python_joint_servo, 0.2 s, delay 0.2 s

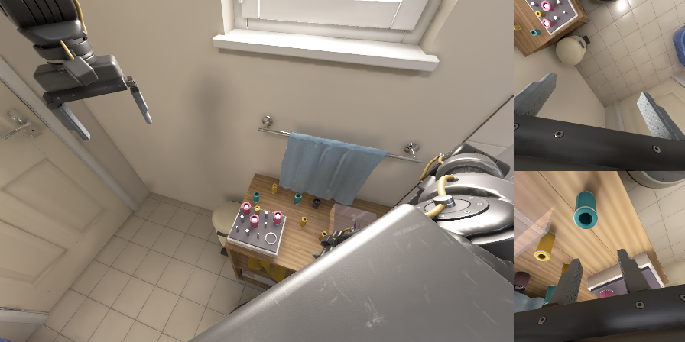R joints 36 71 -123 124 22 -43 63, 221 -368 114, 33 13 -93, -37 93 0, 48. L joints 131 0 -118 73 -78 48 158, 556 64 625, 0 0 -100, 0 100 0, 110. Torso joints 873. Base. Camera 118 -37 866, 58 -31 -76, -47 -88 0
right.servo_j([0.634, 1.236, -2.151, 2.157, 0.384, -0.744, 1.101])
right.gripper.move(0.048)
left.servo_j([2.292, -0.006, -2.064, 1.267, -1.354, 0.830, 2.751])
left.gripper.move(0.110)
torso.move(0.873)
base.move(0.000, 0.000, 0.000)

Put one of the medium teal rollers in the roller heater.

right.servo_j([0.530, 1.244, -2.126, 2.073, 0.427, -0.648, 1.047])
left.servo_j([2.290, -0.006, -2.065, 1.267, -1.353, 0.829, 2.750])
